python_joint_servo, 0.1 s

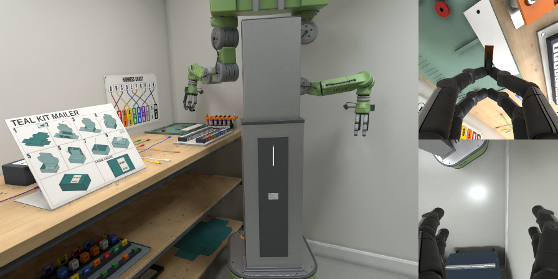R joints 98 -47 71 75 138 122 67, 40 -479 37, 0 0 -100, 89 -46 0, 126, tips 18 -74 147, 18 74 147, -18 74 147, -18 -74 147. L joints 26 -1 74 30 36 -136 57, 465 452 143, -17 19 -97, -81 -58 3, 1, tips 18 8 146, 18 -9 146, -18 -6 145, -18 5 146. Torso joints 807. Base. Camera -1508 200 370, 97 6 -22, 5 -100 -5
right.servo_j([1.715, -0.823, 1.238, 1.301, 2.407, 2.128, 1.176])
right.gripper.move(0.126)
right.move_thumb(0.018, -0.074, 0.147)
right.move_index(0.018, 0.074, 0.147)
right.move_middle(-0.018, 0.074, 0.147)
right.move_ring(-0.018, -0.074, 0.147)
left.servo_j([0.449, -0.019, 1.297, 0.528, 0.634, -2.381, 0.995])
left.gripper.move(0.001)
left.move_thumb(0.018, 0.008, 0.146)
left.move_index(0.018, -0.009, 0.146)
left.move_middle(-0.018, -0.006, 0.145)
left.move_ring(-0.018, 0.005, 0.146)
torso.move(0.807)
base.move(0.000, 0.000, 0.000)

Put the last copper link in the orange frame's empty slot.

right.servo_j([1.715, -0.822, 1.238, 1.301, 2.407, 2.129, 1.175])
left.servo_j([0.386, -0.072, 1.443, 0.407, 0.721, -2.453, 1.318])
left.gripper.move(0.000)
left.move_thumb(0.018, -0.002, 0.142)
left.move_index(0.018, 0.006, 0.140)
left.move_middle(-0.018, 0.006, 0.139)
left.move_ring(-0.018, -0.007, 0.139)
